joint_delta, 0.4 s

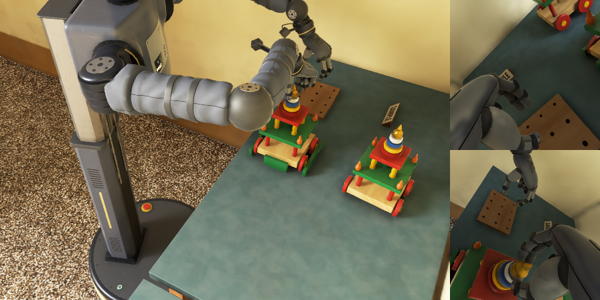R joints 97 15 -103 99 74 -45 35, 491 103 254, 0 0 -100, 52 85 0, 30, tips 14 24 124, 24 69 125, 6 69 125, -10 41 62, -21 40 57. L joints 54 68 -66 94 80 -44 -6, 560 351 152, 0 0 -100, -88 48 0, 40, tips 15 -19 124, 24 -74 125, 7 -74 125, -10 -40 66, -22 -39 59. Torso joints 778. Base. Camera 447 -990 1101, -10 69 -71, 99 15 0

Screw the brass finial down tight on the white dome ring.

R500500500500500500500486t501509500i500495500m500492500r500499504l501499502 L500500500500500500500499t500500500i500500500m500500500r500500500l501500500 B500500500
